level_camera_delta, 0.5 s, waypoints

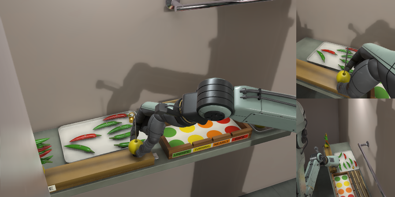R -21 540 567, -44 88 -16, -34 1 94, 19, tips 20 30 148, 20 82 150, 8 54 75, -14 51 68. Camera 1296, 1 57 82, 100 -1 0

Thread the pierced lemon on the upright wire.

R500507499501500499485t502519495i503481495m500500500r500500500
